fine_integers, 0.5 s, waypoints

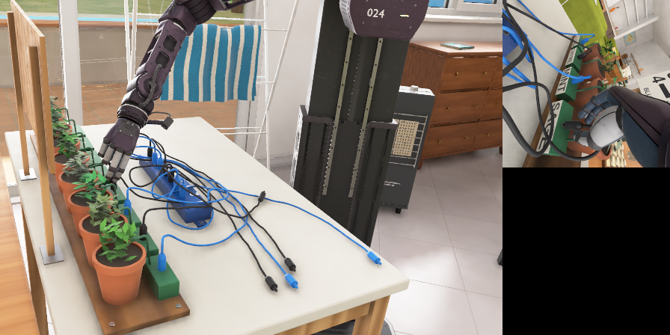R 273 -561 82, 13 -37 -92, 99 14 9, 18, tips 13 24 105, 20 55 105, 5 55 105, -8 34 55, -17 33 50. Base. Camera 1209 -298 536, -92 3 -40, -1 100 9
27337,-56137,8233,18340,20752,-2762,1838,1288,2397,10470,1999,5475,10515,505,5515,10505,-798,3359,5515,-1747,3286,4976,0,0,0

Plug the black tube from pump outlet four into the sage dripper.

27324,-56376,8264,17346,22630,-1878,1825,1274,2407,10470,1993,5429,10529,508,5521,10502,-802,3350,5508,-1726,3289,4988,-2,-4,-4
